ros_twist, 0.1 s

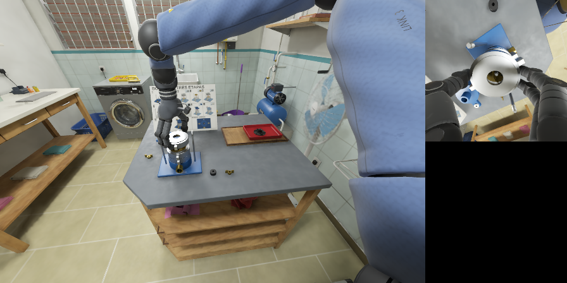R 671 33 160, 0 0 -100, -78 63 0, 91, tips 0 -60 176, 15 54 178, -15 53 178. Base. Head -12 36. Camera 143 -21 507, 79 -16 -59, -20 -98 0

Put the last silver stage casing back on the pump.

twist: {linear: {x: -0.005, y: -0.001, z: -0.014}, angular: {x: 0.00, y: 0.00, z: 0.00}}
gripper: {position: 0.077}
thumb: {thumb_x: 0.000, thumb_y: 0.000, thumb_z: 0.000}
index: {index_x: 0.000, index_y: 0.000, index_z: 0.000}
middle: {middle_x: 0.000, middle_y: 0.000, middle_z: 0.000}
cmd_vel: {linear: {x: 0.000, y: 0.000}, angular: {z: 0.00}}
head: {pan: 0.00, tilt: 0.00}
